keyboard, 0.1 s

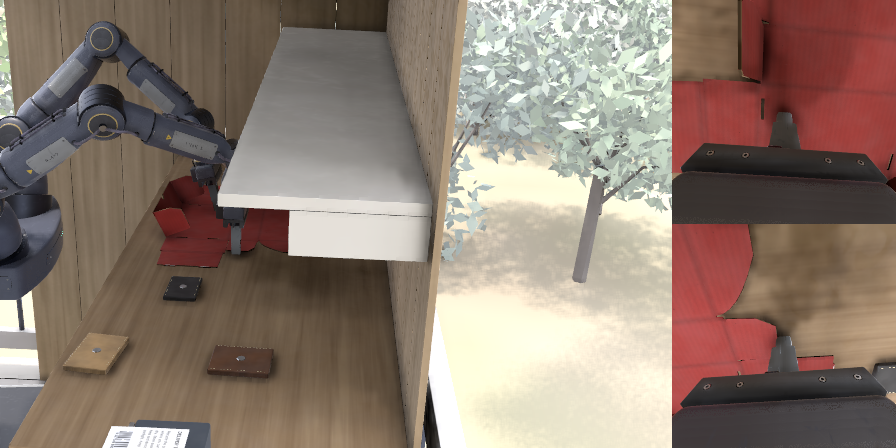R -194 820 1822, 0 100 -1, -1 -1 -100, 0. L -271 820 2091, 23 97 -3, -1 -3 -100, 0. Base. Camera 836, 2 38 93, 100 -5 0

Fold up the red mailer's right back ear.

R> r6 w1
